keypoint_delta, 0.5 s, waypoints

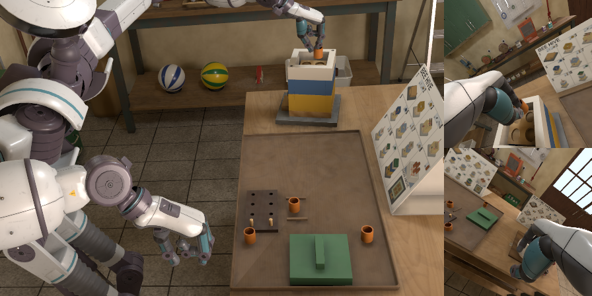R -148 772 732, -1 100 0, 100 1 -9, 21, tips 21 29 153, 23 86 155, 9 55 93. L 239 769 1670, 11 99 0, -99 11 -10, 0, tips 22 -50 153, 25 -68 154, 9 -56 78. Base. Camera 1054, -6 57 82, 99 10 0

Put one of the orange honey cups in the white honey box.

R500500500505501499496501500t500500500i500500500m500500500 L503542506500500499500500500t501492497i501508497m500500500 B500500500
